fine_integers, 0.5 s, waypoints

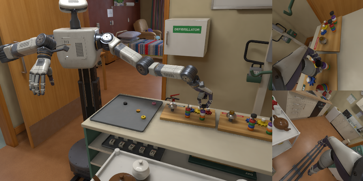R 624 21 298, 0 0 -100, 100 0 0, 96, tips 15 -12 123, 21 106 124, 4 106 125, -13 107 122, -28 104 102. L 452 821 116, 0 -1 -100, 28 -96 1, 21, tips 15 -28 124, 24 -64 126, 6 -65 125, -10 -41 65, -21 -39 59. Base. Camera 1474 485 640, -92 -5 -39, -4 100 -2
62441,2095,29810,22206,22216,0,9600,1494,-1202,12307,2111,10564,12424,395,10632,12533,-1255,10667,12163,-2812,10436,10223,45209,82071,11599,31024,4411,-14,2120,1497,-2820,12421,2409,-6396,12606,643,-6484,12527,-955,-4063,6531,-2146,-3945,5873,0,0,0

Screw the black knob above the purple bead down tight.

62449,2060,29807,22208,22217,2,9600,1492,-1201,12307,2113,10562,12425,393,10631,12533,-1256,10666,12164,-2813,10435,10223,45090,82039,11648,31330,-1190,-11,532,1598,-3910,12172,2299,-5484,12381,652,-5937,12370,-1047,-4057,5950,-2090,-3945,5459,2,-1,-1
